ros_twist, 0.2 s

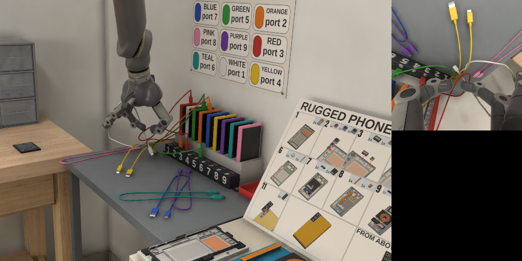R 698 -8 95, 32 9 -94, -18 98 3, 16, tips 0 -21 158, 30 125 157, 0 18 160, -30 123 159. Base. Camera -263 -810 473, 80 53 -29, 56 -83 4

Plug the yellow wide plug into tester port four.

twist: {linear: {x: 0.000, y: 0.000, z: 0.000}, angular: {x: 0.00, y: 0.00, z: 0.00}}
gripper: {position: 0.016}
thumb: {thumb_x: 0.000, thumb_y: 0.000, thumb_z: 0.000}
index: {index_x: 0.000, index_y: 0.000, index_z: 0.000}
middle: {middle_x: 0.000, middle_y: 0.000, middle_z: 0.000}
ring: {ring_x: 0.000, ring_y: -0.005, ring_z: 0.005}
cmd_vel: {linear: {x: 0.000, y: 0.000}, angular: {z: 0.00}}
